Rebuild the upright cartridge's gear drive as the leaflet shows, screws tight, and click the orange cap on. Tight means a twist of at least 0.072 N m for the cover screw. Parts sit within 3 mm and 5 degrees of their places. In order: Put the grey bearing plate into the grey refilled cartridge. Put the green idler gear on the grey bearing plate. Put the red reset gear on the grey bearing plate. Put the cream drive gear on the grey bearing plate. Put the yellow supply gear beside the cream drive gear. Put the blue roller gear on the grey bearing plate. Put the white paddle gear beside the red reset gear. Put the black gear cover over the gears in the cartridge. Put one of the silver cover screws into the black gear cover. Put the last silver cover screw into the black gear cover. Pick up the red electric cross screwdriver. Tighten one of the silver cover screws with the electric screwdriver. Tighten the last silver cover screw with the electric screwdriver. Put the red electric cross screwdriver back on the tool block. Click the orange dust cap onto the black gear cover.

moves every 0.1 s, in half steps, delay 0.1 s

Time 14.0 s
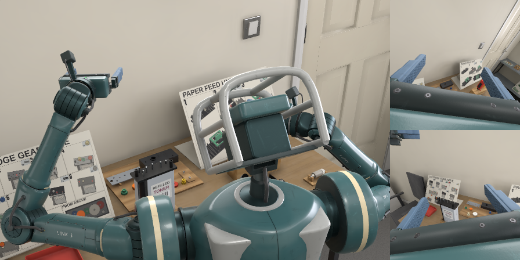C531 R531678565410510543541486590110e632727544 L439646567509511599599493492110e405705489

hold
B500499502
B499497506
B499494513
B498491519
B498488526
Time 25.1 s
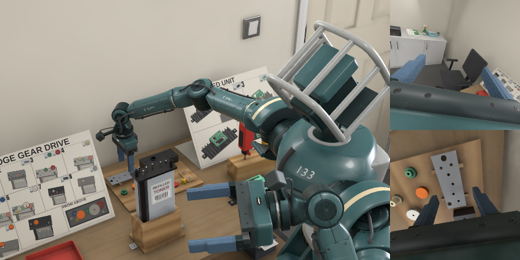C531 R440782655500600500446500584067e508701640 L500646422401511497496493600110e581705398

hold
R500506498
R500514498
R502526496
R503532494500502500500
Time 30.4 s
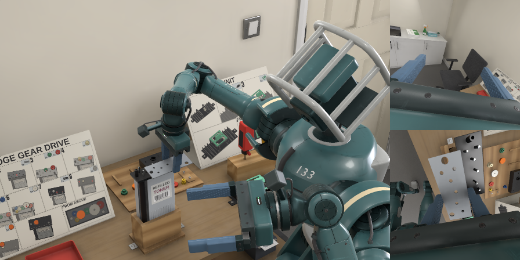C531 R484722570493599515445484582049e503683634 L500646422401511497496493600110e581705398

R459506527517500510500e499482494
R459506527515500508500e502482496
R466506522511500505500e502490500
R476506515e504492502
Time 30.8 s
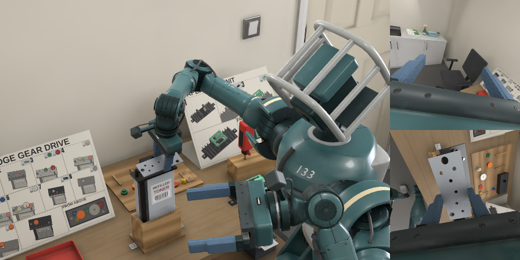C531 R477723575488596525447473580049e503680633 L500646422401511497496493600110e581705398

R487506510
R493506507
R495504507
R495502507
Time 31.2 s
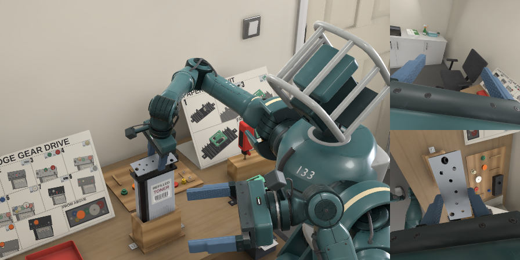C531 R474724577487596527447471579049e503680634 L500646422401511497496493600110e581705398

R498502504498500500500
R500504502494500499500
R500506500483498492500
R500506500472500487500
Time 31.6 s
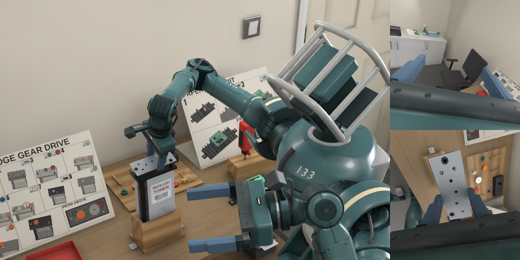C531 R473725578487596525447472580049e504681635 L500646422401511497496493600110e581705398

R500508500466500484500
R500508500468500486500
R498504500479500491500
hold
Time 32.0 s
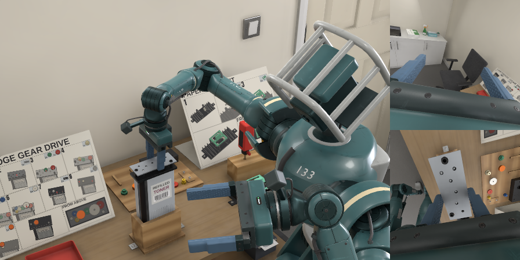C531 R473726578498600503445496583049e510685641 L500646422401511497496493600110e581705398

hold
hold
R500502500
R500506500
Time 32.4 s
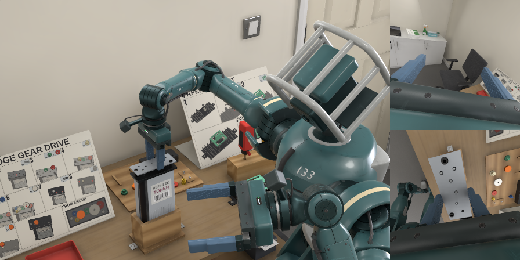C531 R473726578499600500445500583049e511685642 L500646422401511497496493600110e581705398

R500512500
R500516500
R500518500
R500516500
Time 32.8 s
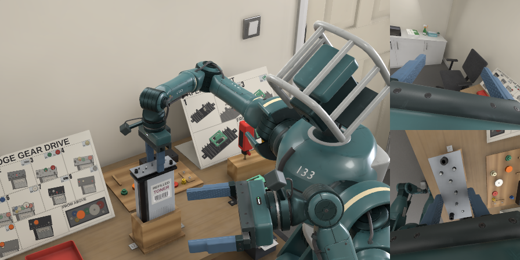C531 R473729578499600500445500583049e511686642 L500646422401511497496493600110e581705398

R500510500
R500506500
hold
hold
R500502500500500500511
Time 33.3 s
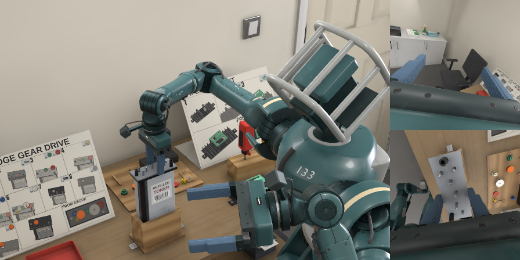C531 R473731578500600500445500583049e511687642 L500646422401511497496493600110e581705398

hold
hold
hold
hold
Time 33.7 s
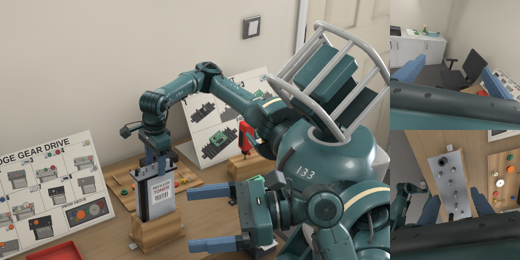C531 R473731578500600500445500583060e511687642 L500646422401511497496493600110e581705398

hold
hold
hold
R500488500
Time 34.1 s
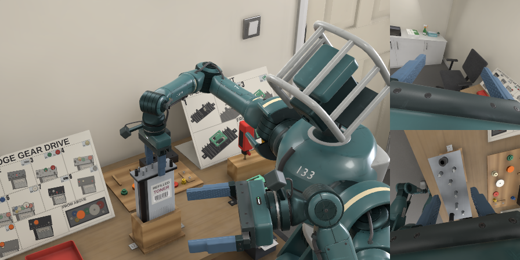C531 R473731578500600500445500583060e511687642 L500646422401511497496493600110e581705398

R500476500
R500458498
R502448500
R500452500
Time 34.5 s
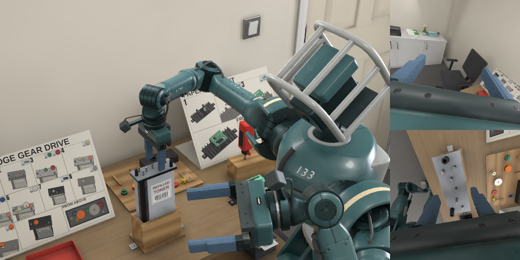C531 R473725578500600500445500583060e511686642 L500646422401511497496493600110e581705398

R500466500e498486496
R500482500e500488498
hold
hold
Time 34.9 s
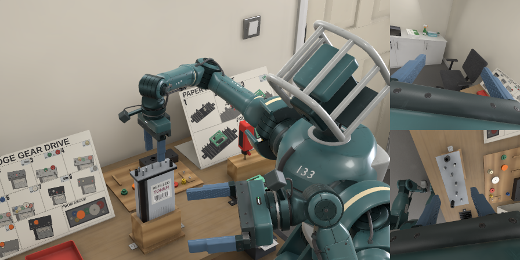C531 R473718578500600500445500583060e510683641 L500646422401511497496493600110e581705398

hold
B501502495
B506509482
B513517465
B520524451
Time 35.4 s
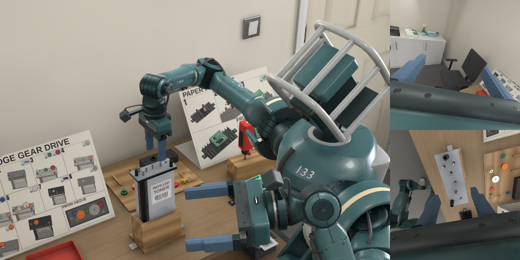C531 R474718580500600499448500585060e514683641 L496646423401511500499493600110e573705395

B523527444
B522526445
B517522454
B511514470
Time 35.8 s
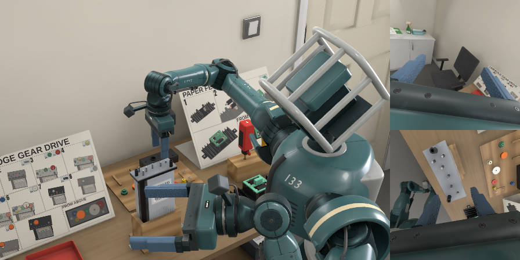C531 R477718583500600500460500592060e524683639 L476646425402511514513493599110e553705388

hold
hold
hold
hold
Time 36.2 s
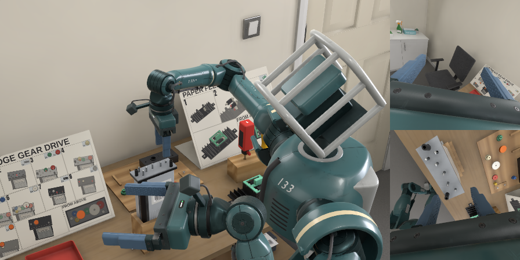C531 R478718585500600500465500594060e529683638 L469646427402511519518493598110e544705386

hold
hold
hold
R490506513498502504500
